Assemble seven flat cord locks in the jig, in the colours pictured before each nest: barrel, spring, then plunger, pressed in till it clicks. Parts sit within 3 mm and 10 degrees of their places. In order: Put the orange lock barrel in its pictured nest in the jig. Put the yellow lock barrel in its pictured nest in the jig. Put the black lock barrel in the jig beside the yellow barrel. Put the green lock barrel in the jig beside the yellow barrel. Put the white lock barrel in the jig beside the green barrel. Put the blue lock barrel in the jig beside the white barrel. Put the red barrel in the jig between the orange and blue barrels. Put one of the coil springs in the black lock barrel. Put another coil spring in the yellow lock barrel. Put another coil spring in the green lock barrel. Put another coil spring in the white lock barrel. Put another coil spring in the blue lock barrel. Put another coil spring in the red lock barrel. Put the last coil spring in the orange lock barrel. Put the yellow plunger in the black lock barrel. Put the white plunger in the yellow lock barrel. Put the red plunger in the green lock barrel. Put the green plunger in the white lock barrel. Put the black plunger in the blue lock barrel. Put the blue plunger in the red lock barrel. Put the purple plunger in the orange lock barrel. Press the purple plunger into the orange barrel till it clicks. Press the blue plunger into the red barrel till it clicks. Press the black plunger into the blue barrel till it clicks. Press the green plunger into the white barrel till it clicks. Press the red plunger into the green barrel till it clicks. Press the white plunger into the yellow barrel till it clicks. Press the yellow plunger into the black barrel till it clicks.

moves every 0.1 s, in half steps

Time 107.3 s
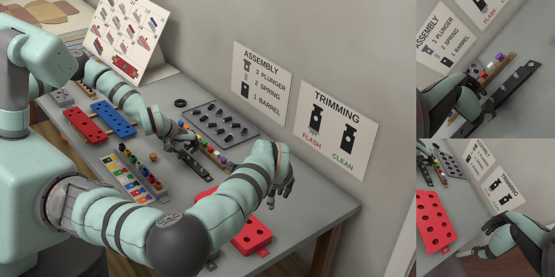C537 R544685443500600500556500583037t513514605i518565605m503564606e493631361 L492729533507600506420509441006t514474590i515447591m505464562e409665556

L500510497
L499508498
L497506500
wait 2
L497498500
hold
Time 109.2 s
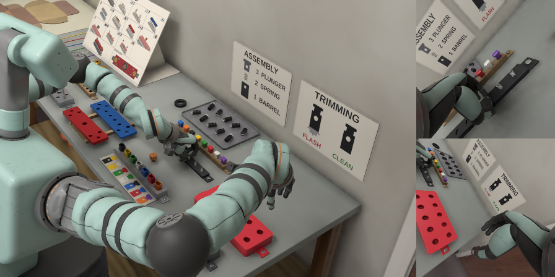C537 R544685443500600500556500583037t513514605i518565605m503564606e493632361 L492731533507600506419509441000t515471590i516454591m505463559e409667555

L497480500i500503499m500500497e502484499
L496474498
L490464493m500500497
L478456487498500501500
L459458471
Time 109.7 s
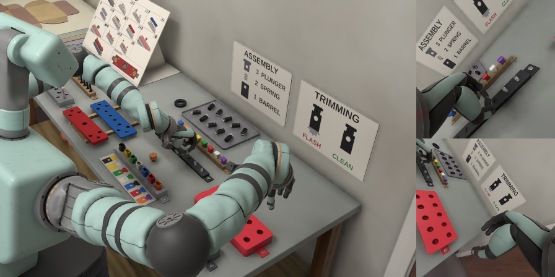C537 R544685443500600500556500583037t513514605i518565605m503564606e493631361 L490723531507600505419509441000t515470590i516454591m505463555e408661556

L441466457
L429478451
L426492448e491482504
L432498451e499484498
L438498456498500501500
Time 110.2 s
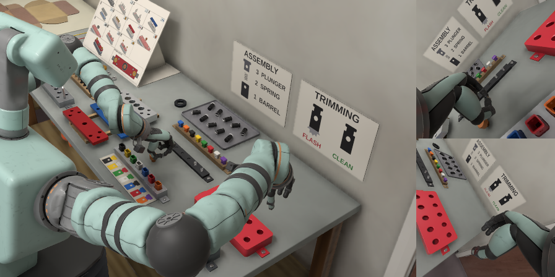C537 R544685443500600500556500583037t513514605i518565605m503564606e493631361 L473719518507600505419509441000t515470590i516454591m505463555e405655558

L448500464
L457502469
L468504477
L478504484
L487504492
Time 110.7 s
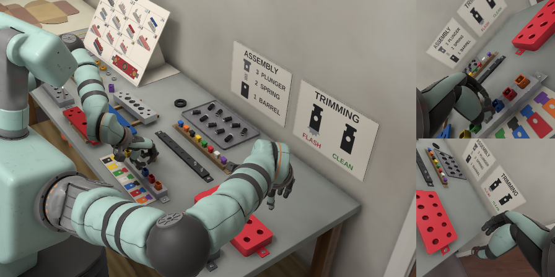C537 R544685443500600500556500583037t513514605i518565605m503564606e493631361 L463720511507600505419508441000t515470590i516454591m505463555e406654557

L493504498
hold
hold
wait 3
L497502500
L497506500502500499500
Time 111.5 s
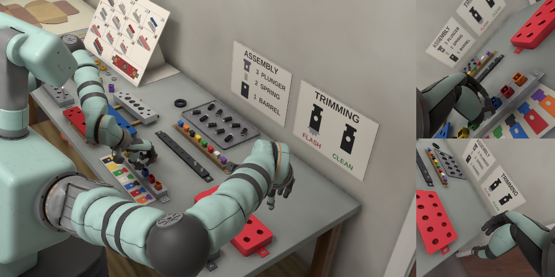C537 R544685443500600500556500583037t513514605i518565605m503564606e493631361 L462721511507600504419508441000t515470590i516454591m505463555e406655557

L497508500
L497508500
L497504500
L497500500
hold
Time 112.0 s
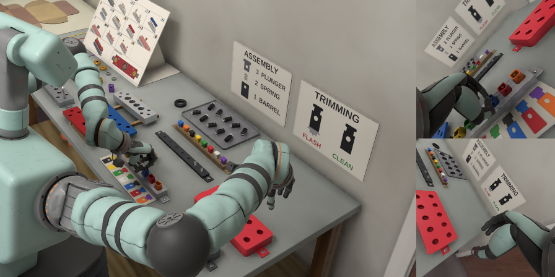C537 R544685443500600500556500583037t513514605i518565605m503564606e493631361 L462724511507600505419509441000t515470590i516454591m505463555e407657557

hold
L497498500t500497499m500499499
L497500500t500499500i500501500m500500499
Lt500501500i500499500m500501500
Lt500502500m500501501
Lt500502500i500498500m500500501
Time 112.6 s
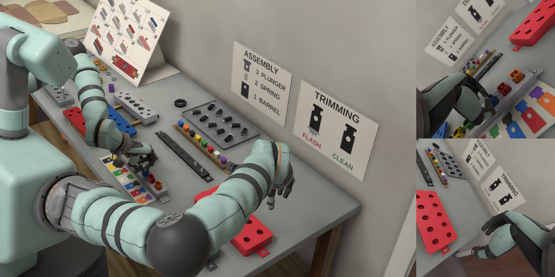C537 R544685443500600500556500583037t513514605i518565605m503564606e493631361 L462724511507600505419509441000t515471590i516453592m505464555e407657557

Lt500503500i500497500
Lt500503500i499496500
L498496501t500503500
L500486500i500499500
L504476502t500500501i500498500m500500502
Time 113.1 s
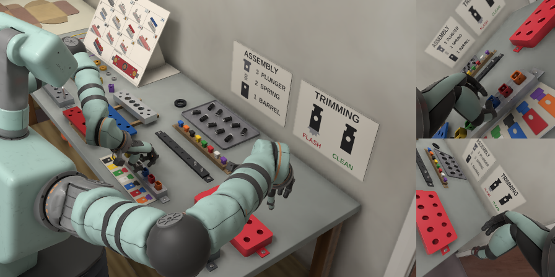C537 R544685443500600500556500583037t513514605i518565605m503564606e493631361 L462723511507600505419509441006t515475590i515449592m505463555e407656557

L531480515m500500504
L559490529m500500505
L576496536t500499500m500500505
L584498540
L585498541m500500502
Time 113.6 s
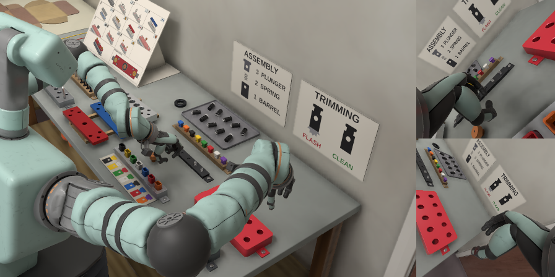C537 R544685443500600500556500583037t513514605i518565605m503564606e493631361 L481721520506600505419508441006t515474591i515447592m505464561e408658556

L581500539
L568510532e526518481
L552520524
L531522515
L512522506
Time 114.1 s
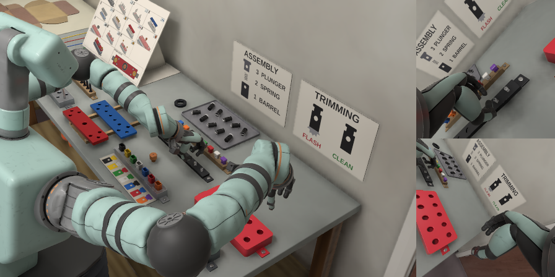C537 R544685443500600500556500583037t513514605i518565605m503564606e493631361 L496726526507600505419508441006t515474590i515447592m505464562e414663552

L502514503
L498506501
L497502500
hold
hold
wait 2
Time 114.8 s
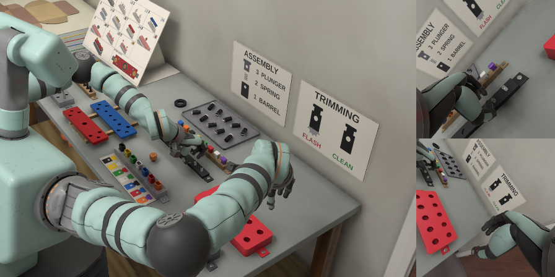C537 R544685443500600500556500583037t513514605i518565605m503564606e493631361 L497728527507600505419509441006t515474590i515447592m505464562e415665551

L499504496
L501510494
L499512496
L499510498
L497506500501498502500
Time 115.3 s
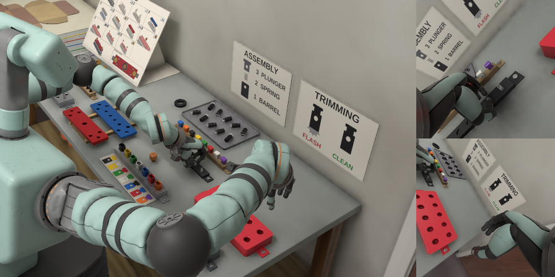C537 R544685443500600500556500583037t513514605i518565605m503564606e493631361 L497731526507600505419509441006t515474590i515447592m505464562e415667550

hold
L497498500500500500500
hold
hold
Lt500496500i500505500
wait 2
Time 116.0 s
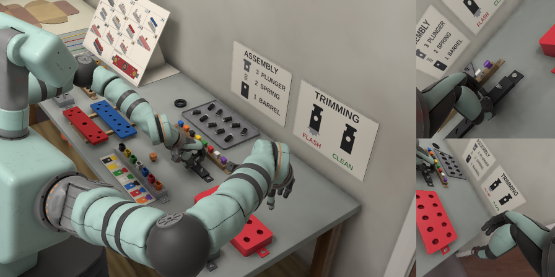C537 R544685443500600500556500583037t513514605i518565605m503564606e493631361 L497731526506600505420508441002t515471590i515450592m505464562e416667550

Lt500497500i501505500
Li501505500
Lt500502500i500501499
Lt500499499i500502498m500500499
Lt500498498m500500497
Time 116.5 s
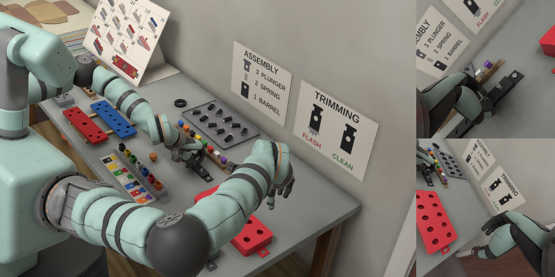C537 R544685443500600500556500583037t513514605i518565605m503564606e493631361 L497731526506600505420508441000t515471590i515453592m505464562e416667550

L497496500t501496498i501504498
L497490500m500500497
L497484500t500498499i500502499m500500497
L497480500t500498500i500501500
L493470498
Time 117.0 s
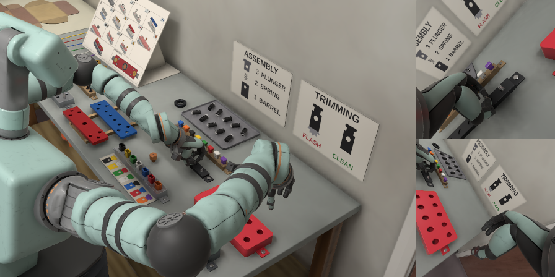C537 R544685443500600500556500583037t513514605i518565605m503564606e493631361 L497729526506600505420508441000t515470590i516454591m505464557e416666550

L484456492
L469454478i500503499
L448462464e489466508
L434474454e489470508
L426486448500500500500t501497499e494480505
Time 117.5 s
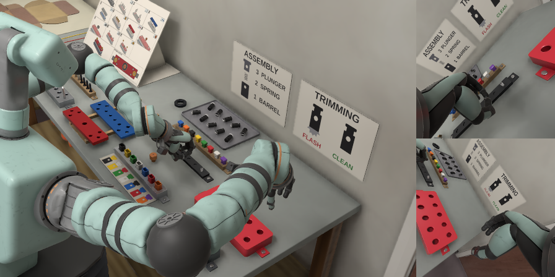C537 R544685443500600500556500583037t513514605i518565605m503564606e493631361 L487719518507600505420509441000t515470590i515454592m505464557e413657553

L429494448i501503498e498484501
L436498453t501496498i501504498m500499499e504486495
L443500460498500501500e504490495
L452500466m500499498
L464502475t500496498
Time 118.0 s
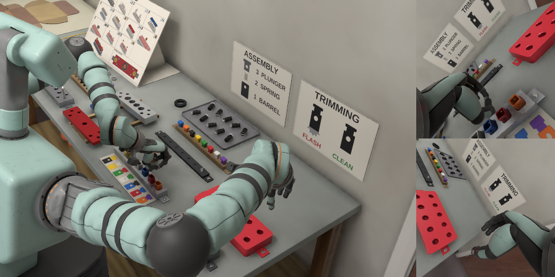C537 R544685443500600500556500583037t513514605i518565605m503564606e493631361 L471719506508600505420509441000t515470590i516454592m505463556e413654552

L474504482
L482506489
L491504494
L496502498
hold
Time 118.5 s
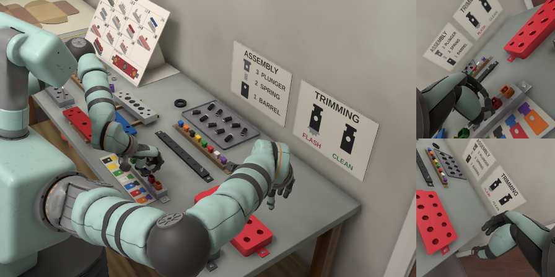C537 R544685443500600500556500583037t513514605i518565605m503564606e493631361 L467721504507600505420509441000t515470590i516454592m505462555e414654551

hold
L497498500
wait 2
L497502500
L499506498502502499500
L499506498
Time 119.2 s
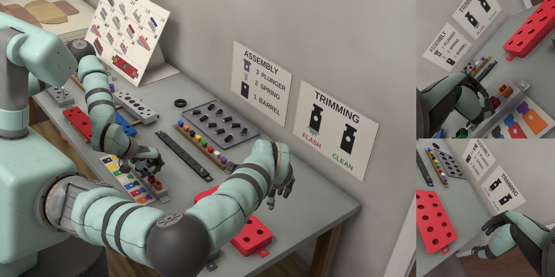C537 R544685443500600500556500583037t513514605i518565605m503564606e493631361 L467722503507600505419509442000t515470590i516454592m505462555e415655551

L497506500
hold
L497500500
hold
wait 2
L497498500t500498499i500502499
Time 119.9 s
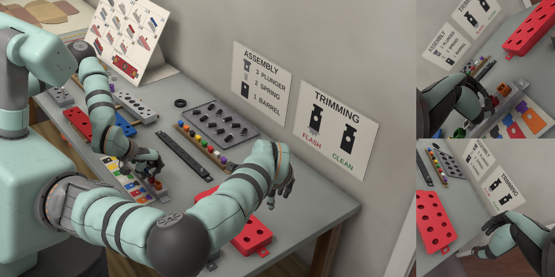C537 R544685443500600500556500583037t513514605i518565605m503564606e493631361 L467724503507600505419509442000t515470590i516454592m505462555e415656551

Lt500499500i500501500
L497498500t500501500i500499500
Lt500502500i500498500
Lt500503500i500497500
Lt500503500i500497500
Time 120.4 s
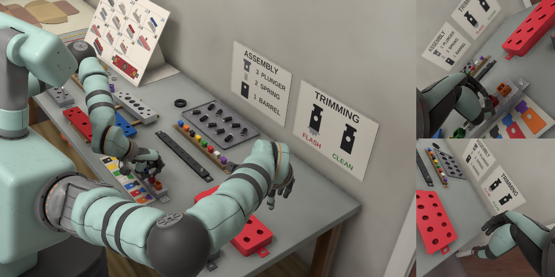C537 R544685443500600500556500583037t513514605i518565605m503564606e493631361 L467724503507600505419509442002t515472590i516452592m505462555e415656551

Lt500504500i500497500
L497496500t500504500
L498486501
L505476504t500501500i499498500m500500502
L531480515t500498500m500501504
